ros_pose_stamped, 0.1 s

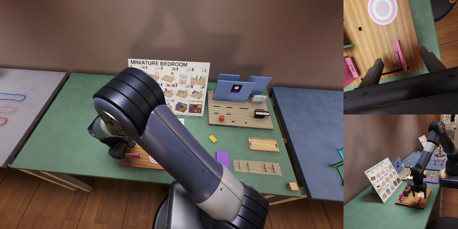R 272 376 81, 0 -25 -97, -100 0 0, 77. Base. Head 5 55. Camera 12 162 787, 57 5 -82, 10 -100 0
pose: {position: {x: 0.2721, y: 0.3759, z: 0.0809}, orientation: {x: 0.700, y: -0.703, z: 0.091, w: 0.089}}
gripper: {position: 0.0767}
base: {forward: 0.0000, left: 0.0000, turn_left: 0.000}
head: {pan: 0.095, tilt: 0.964}

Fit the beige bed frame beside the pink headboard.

pose: {position: {x: 0.2705, y: 0.3490, z: 0.0993}, orientation: {x: 0.701, y: -0.704, z: 0.084, w: 0.084}}
gripper: {position: 0.0842}
base: {forward: 0.0000, left: 0.0000, turn_left: 0.001}
